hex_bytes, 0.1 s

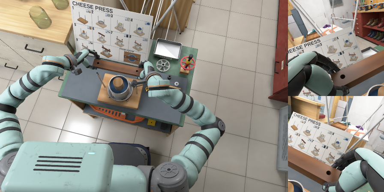R -21 810 356, -48 86 17, 22 -7 97, 31, tips 13 17 105, 18 60 106, 3 60 105. L -211 809 399, 50 86 -5, -21 6 -98, 31, tips 13 -18 104, 17 -61 105, 3 -61 105. Base. Camera 1069, 0 96 29, 100 0 0

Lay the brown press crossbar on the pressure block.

80C7777F0800800800CC98008008008008008008008008008078817E280A8017F0CCD800800800800800800800800800800800800
